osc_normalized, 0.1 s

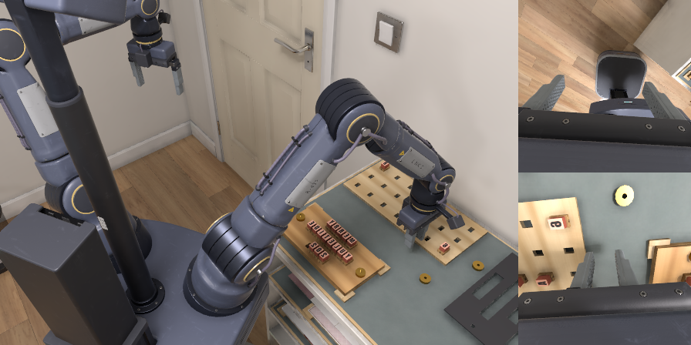R 368 -514 67, 0 0 -100, -87 50 0, 29. L 405 186 332, 0 0 -100, 0 -100 0, 110. Base. Camera -423 -508 984, 65 33 -68, 41 -91 -5

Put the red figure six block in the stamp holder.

[0.052, -0.117, -0.011, 0.000, 0.000, 0.000, 0.48, 0.000, 0.000, 0.000, 0.000, 0.000, 0.000, -1.00, 0.000, 0.000, 0.000]
